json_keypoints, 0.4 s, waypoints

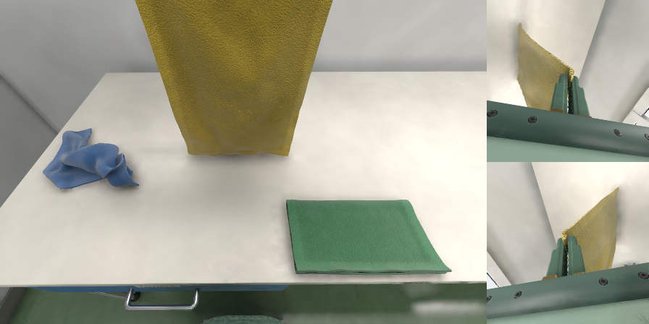R 545 -120 1263, 55 2 -84, -84 -3 -55, 4. L 539 140 1264, 55 0 -83, 83 2 55, 4. Base. Head 0 52. Camera 182 0 1272, 62 0 -79, 0 -100 0
{"right": {"points": [479.1, -121.6, 1362.9, 554.9, -119.2, 1269.2, 534.8, -119.9, 1256.0]}, "left": {"points": [473.0, 139.1, 1363.7, 549.3, 139.8, 1270.3, 529.2, 139.3, 1257.0]}, "base": [0.0, 0.0, 0.000], "head": [-0.001, 0.908]}

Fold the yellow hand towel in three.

{"right": {"points": [477.1, -119.5, 1389.9, 558.6, -119.4, 1301.2, 542.8, -119.6, 1288.9]}, "left": {"points": [475.8, 141.1, 1390.8, 557.8, 140.4, 1302.7, 542.1, 140.4, 1290.3]}, "base": [0.1, 0.2, 0.000], "head": [-0.003, 0.908]}
